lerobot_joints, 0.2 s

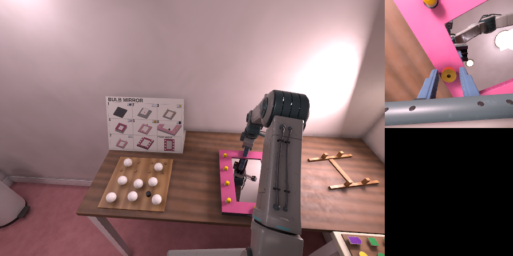R joints 17 54 3 84 -4 43 -75, 634 -153 50, 0 0 -100, -89 46 0, 36. Torso joints 523. Base. Camera 8 148 782, 75 -2 -67, -2 -100 0
{"j1.pos": 17.0, "j2.pos": 54.1, "j3.pos": 3.3, "j4.pos": 83.5, "j5.pos": -3.9, "j6.pos": 42.5, "j7.pos": -75.0, "grip.pos": 33, "t1.pos": 523.0, "forward.pos": 0.0, "left.pos": 0.0, "turn_left.pos": 0.0}

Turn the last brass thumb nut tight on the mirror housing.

{"j1.pos": 21.3, "j2.pos": 54.5, "j3.pos": 10.1, "j4.pos": 83.5, "j5.pos": -12.2, "j6.pos": 43.1, "j7.pos": -97.1, "grip.pos": 33, "t1.pos": 523.0, "forward.pos": 0.0, "left.pos": 0.0, "turn_left.pos": 0.0}
